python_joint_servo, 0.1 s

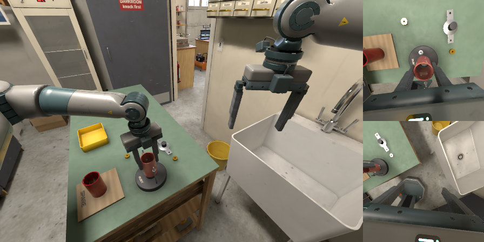R joints 120 42 -92 115 -62 97 -105, 488 -188 1180, 0 0 -100, 0 -100 0, 128. L joints 99 41 -99 125 -87 83 122, 491 164 968, 0 -1 -100, 63 -78 1, 57. Torso joints 701. Base. Camera 143 6 1441, 80 6 -60, 7 -100 0
right.servo_j([2.094, 0.729, -1.603, 2.006, -1.084, 1.690, -1.841])
right.gripper.move(0.128)
left.servo_j([1.725, 0.710, -1.728, 2.176, -1.514, 1.452, 2.134])
left.gripper.move(0.057)
torso.move(0.701)
base.move(0.000, 0.000, 0.000)

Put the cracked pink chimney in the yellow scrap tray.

left.servo_j([1.808, 0.710, -1.690, 2.161, -1.408, 1.497, 2.116])
left.gripper.move(0.053)
